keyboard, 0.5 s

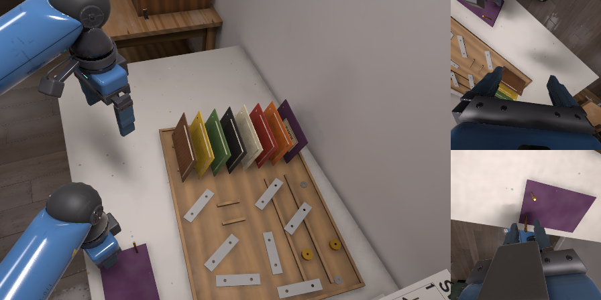R -173 692 210, 0 100 0, 70 0 -72, 34. L -168 488 419, 0 100 0, -73 0 68, 94. Base. Camera 758, 9 81 58, 99 -11 0

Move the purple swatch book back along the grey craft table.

R> f16 x34
